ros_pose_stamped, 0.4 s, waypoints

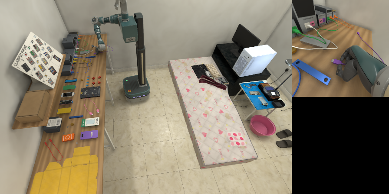R 467 -165 0, 45 -6 -89, 1 -100 7, 4, tips 17 33 107, 18 60 108, 6 44 67, -10 40 59, -21 40 53. Base. Camera 262 1647 1305, -15 -58 -80, -97 26 -1
pose: {position: {x: 0.4669, y: -0.1655, z: -0.0002}, orientation: {x: 0.972, y: 0.014, z: 0.232, w: 0.032}}
gripper: {position: 0.0036}
thumb: {thumb_x: 0.0171, thumb_y: 0.0331, thumb_z: 0.1066}
index: {index_x: 0.0181, index_y: 0.0597, index_z: 0.1081}
middle: {middle_x: 0.0062, middle_y: 0.0438, middle_z: 0.0666}
ring: {ring_x: -0.0095, ring_y: 0.0399, ring_z: 0.0591}
little: {little_x: -0.0211, little_y: 0.0395, little_z: 0.0535}
base: {forward: 0.0000, left: 0.0000, turn_left: 0.000}

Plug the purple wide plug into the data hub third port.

pose: {position: {x: 0.4668, y: -0.1656, z: -0.0003}, orientation: {x: 0.972, y: 0.014, z: 0.232, w: 0.032}}
gripper: {position: 0.0000}
thumb: {thumb_x: 0.0189, thumb_y: 0.0473, thumb_z: 0.0988}
index: {index_x: 0.0210, index_y: 0.0466, index_z: 0.1006}
middle: {middle_x: 0.0062, middle_y: 0.0443, middle_z: 0.0632}
ring: {ring_x: -0.0105, ring_y: 0.0416, ring_z: 0.0569}
little: {little_x: -0.0212, little_y: 0.0408, little_z: 0.0512}
base: {forward: 0.0000, left: -0.0001, turn_left: 0.000}
